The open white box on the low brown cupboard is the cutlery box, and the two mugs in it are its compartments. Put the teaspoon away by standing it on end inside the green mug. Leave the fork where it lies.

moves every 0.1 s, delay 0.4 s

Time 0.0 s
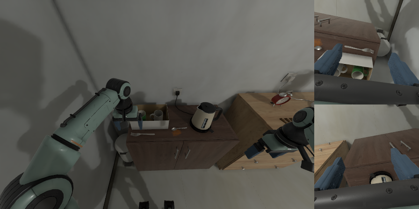C544 R609618292500600500400500497094e569567230 L467613324500600500400500497094e441571256

hold
R497502505 L496500499
R492504513500501500500 L490499499
R484509526500506501500 L478497497
R477514538500513501495 L466496495
R471520549501522502500 L455495493
R467524556501530502490 L450495493
R465528559501536503500 L449494493
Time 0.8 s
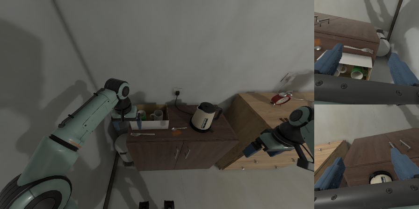C544 R608618295500600500400500498094e569567230 L466613324500600500400500497094e440571256

R464530560501539504490 L450493493
R464532559501540504500 L457495494
R465533558501540504490 L467496495
R465536558500540504500 L481498497
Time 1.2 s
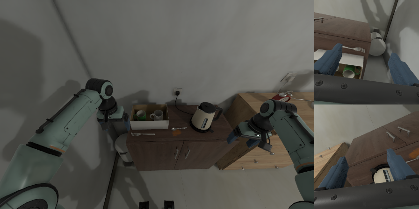C544 R598625312498600501403498525079e572569240 L451611322500600500400500497094e436570251

R466538557500540505495
R467540556499540505500
R468541554499541505500 L500500500
R469542552498541505500
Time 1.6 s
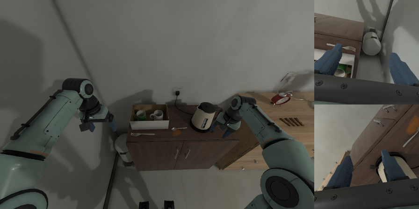C544 R585636332494600503425494566059e574574255 L436609320500600500400500497094e432570248

R470544550498541505500
R472545546498541506500
R474546542498541506500
R478545537498540506500
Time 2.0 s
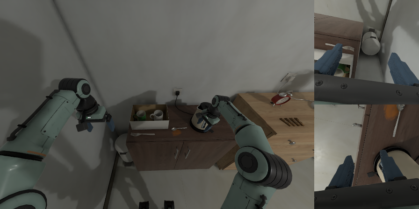C544 R574650352490599505465492594054e572583272 L435609319500600500400500497094e432570247

R480546533497539506500
R484545527497532505500
R487544522498524504500
R491539515499514502500
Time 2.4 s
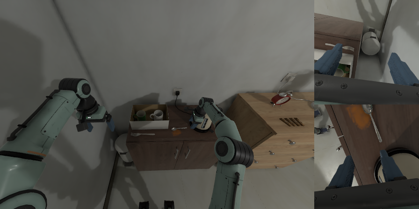C544 R564666367487599507514495599054e567596287 L435609319500600500400500497094e432570247

R494533509
R497522504
hold
R500503500
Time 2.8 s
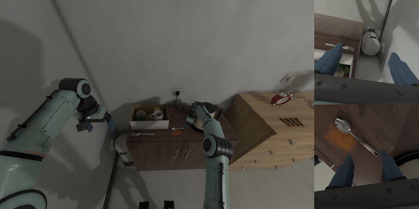C544 R558682377484598509549500587054e562609297 L435609319500600500400500497094e432570247

hold
hold
hold
R500501500
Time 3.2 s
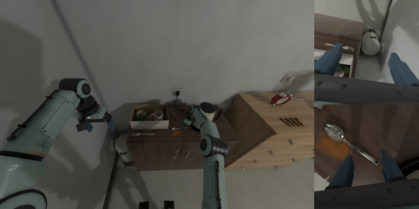C544 R557689378484598510552500585054e561614300 L435609319500600500400500497094e432570247

R501504500
R501506500
R501507499
R500507499
R501507499
R501506500
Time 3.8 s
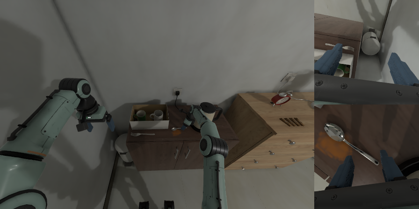C544 R557690378484598510552500586054e561614300 L435609319500600500400500497094e432570247

R501505500
R500505500
R500505500
R500505500
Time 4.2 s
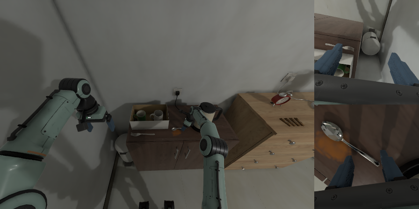C544 R557692378484598510552500586054e562615300 L435609319500600500400500497094e432570247

R500504500
R500504500
R500504500
R500505500
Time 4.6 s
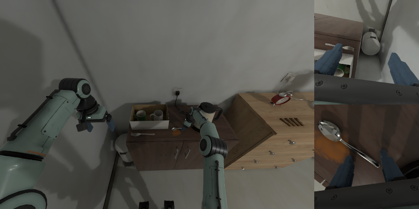C544 R557694378484598510552500586054e562616300 L435609319500600500400500497094e432570247

R500505500
R500500500
hold
hold
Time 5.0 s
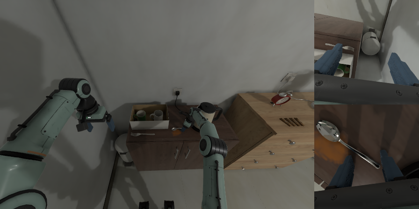C544 R557695378484598510552500586054e562616301 L435609319500600500400500497094e432570247

hold
hold
hold
R500500500500500501460
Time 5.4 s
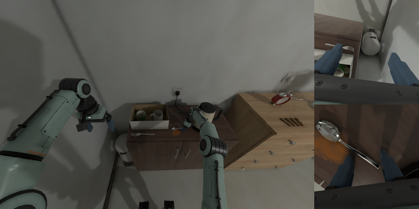C544 R557695378484598510552500586054e562616300 L435609319500600500400500497094e432570247

R500500500500500501460
R500500500500500500463
hold
hold
hold
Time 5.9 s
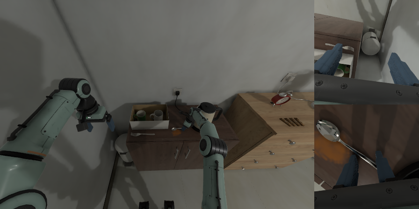C544 R557695378483598510552500586021e562616300 L435609319500600500400500497094e432570247

R500497500
R500492500
R500483500
R500474500
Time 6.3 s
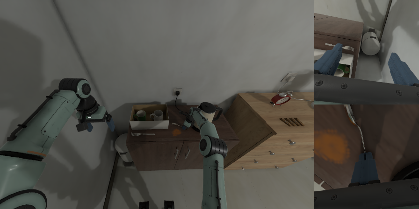C544 R557695378484598510552500586002e562616300 L435609319500600500400500497094e432570247

R500468501
R500469500
R500476500
hold
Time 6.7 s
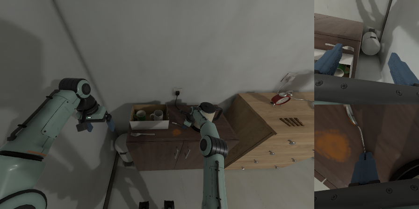C544 R557691378484598510552500586002e562615300 L435609319500600500400500497094e432570247

R500495500
hold
hold
hold
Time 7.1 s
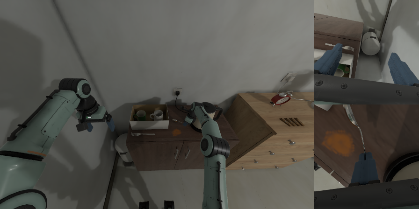C544 R557682378484598510552500586002e561611299 L435609319500600500400500497094e432570247

R499491497501499501500
R498479494503497500500
R493463492509489499500
R487454492514481498500
R478450494520473496500
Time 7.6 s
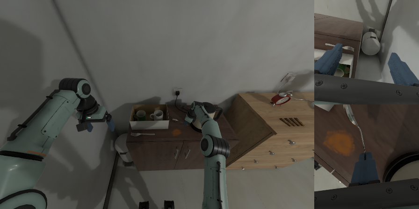C544 R557681378484598510552500586002e561611299 L435609319500600500400500497094e432570247

R472451498523468494500
R464455502526466491500
R459458506526466489500
R453461509527468487500
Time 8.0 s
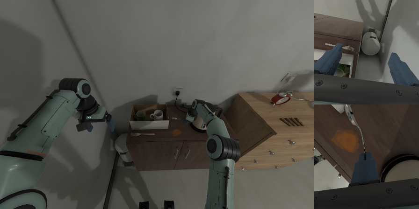C544 R555669376483597518539489592002e562601293 L435609319500600500400500497094e432570247

R449464512527469485500
R445468515527470483500
R442472517527471481500
R439476520526472479500
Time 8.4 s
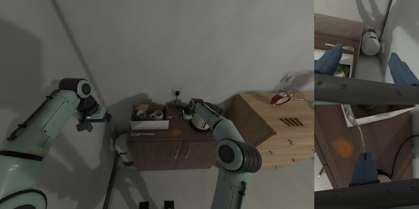C544 R542653376482590540498459591001e563587281 L435609319500600500400500497094e432570247

R437480521527474478500
R436484522527476476500
R436487523527477474500e455503507
R437490524527479472500e444507507
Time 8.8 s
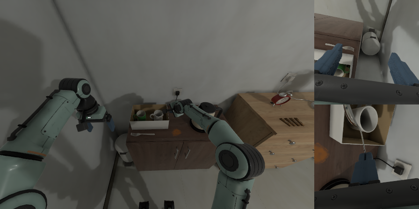C544 R523642382481577561457438566001e558582276 L435609319500600500400500497094e432570247

R439493524527481472500e434510504
R448497520523485475500
R458499517519489478500
R468499515516492481500
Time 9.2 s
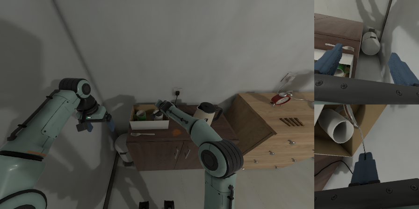C544 R501636390481561577424441528002e546581278 L435609319500600500400500497094e432570247

R467502515516493481500
R460505518517493480500
R456511520516494481500
R460514519511496487500
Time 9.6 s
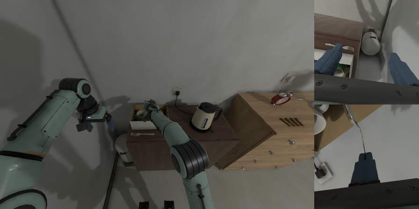C544 R484636397482544588407463499002e524585279 L435609319500600500400500497094e432570247

R471513514
R484507508
hold
hold
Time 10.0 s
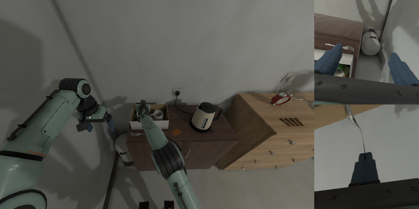C544 R470638403483531593402487487002e509595281 L435609319500600500400500497094e432570247

hold
R500508500500500499500
R500517500
R501530501498500498500
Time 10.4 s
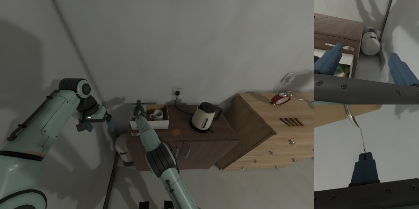C544 R464641405483529594402490485002e503603284 L435609319500600500400500497094e432570247

R500538501497500498500
R500543501495500498500e494519507
R499543500494500499500e493520506
R501536500495500499500
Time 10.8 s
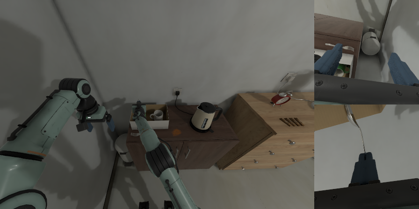C544 R464644405483529594401491485002e503604284 L435609319500600500400500497094e432570247

R501529499
R501521499
R500515500
R500511500
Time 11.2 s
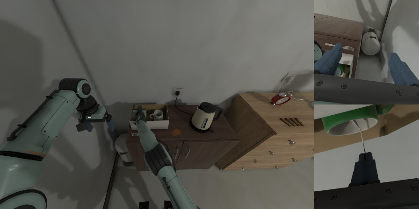C544 R464658406484535592401492486002e501610287 L435609319500600500400500497094e432570247

R500508500
R500505500
R500502500
hold
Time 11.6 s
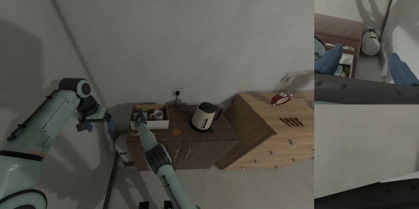C544 R464666405484537592401492486002e501614288 L435609319500600500400500497094e432570247

hold
R500501500499500500516
hold
hold
hold
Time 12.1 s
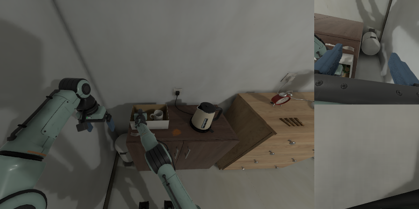C544 R464667406484537592401492486002e501615289 L435609319500600500400500497094e432570247

R500495497
R502489490
R506477481501501500503
R513466471
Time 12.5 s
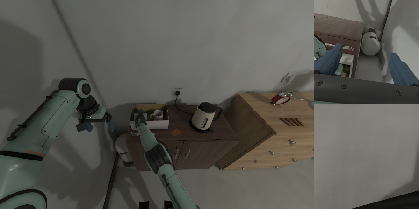C544 R464668405484537591401492486018e501615289 L435609319500600500400500497094e432570247

R523459467500500500540e524444477
R536458469500500500540e535443477
R548462475499500500540
R556468483499500500540
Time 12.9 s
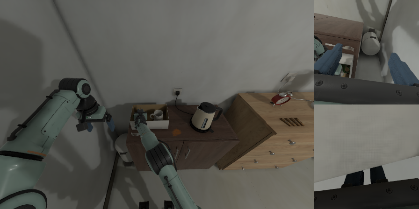C544 R465663401485537592401492487018e502610287 L435609319500600500400500497094e432570247

R553475489499500500536
R544482494e545481495
R528489497e531489498
R515495499
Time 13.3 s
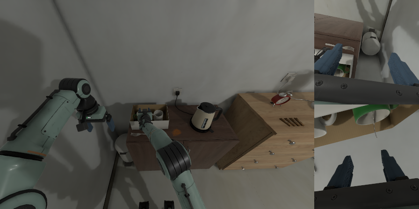C544 R478649391484537592401492486072e513591280 L435609319500600500400500497094e432570247

hold
hold
hold
hold
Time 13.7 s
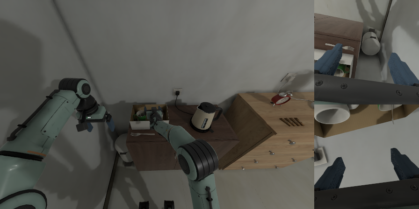C544 R492643389484537592401492486094e529583278 L435609319500600500400500497094e432570247

hold
hold
hold
hold
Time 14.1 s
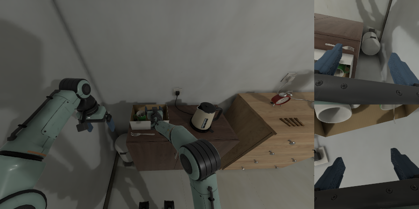C544 R492643389485537592401492487094e530582278 L435609319500600500400500497094e432570247

hold
hold
hold
hold
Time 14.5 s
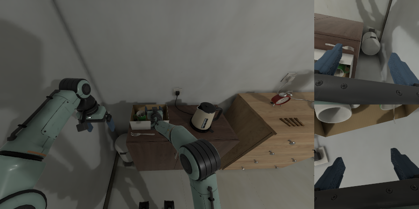C544 R492643389485537592401492487094e530582277 L435609319500600500400500497094e432570247

hold
hold
hold
hold
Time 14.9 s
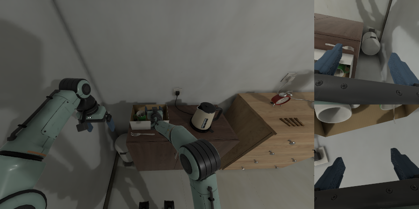C544 R492643389485537592401492487094e530582277 L435609319500600500400500497094e432570247

done
